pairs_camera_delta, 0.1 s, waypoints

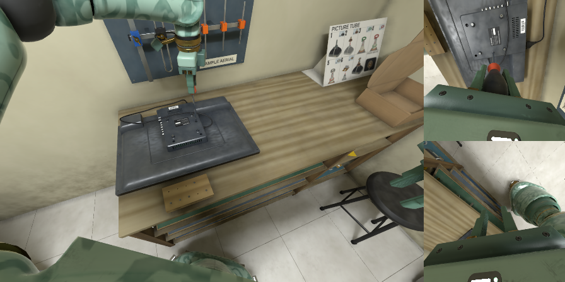R 370 98 294, -1 61 79, -20 78 -60, 30. L -67 -187 526, -2 59 81, 6 -81 59, 35. Base. Head 11 53. Camera 1262, 0 -60 -80

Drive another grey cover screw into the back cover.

R: position x=+0 y=+0 z=+0 rotation rx=+0.1 ry=-0.4 rz=+0.0 | L: position x=+0 y=+4 z=+5 rotation rx=+0.0 ry=+14.8 rz=+19.6 grip=-35 | base forward=+0 left=+0 turn_left=+0.0 | head pan=-0.3 tilt=-0.5
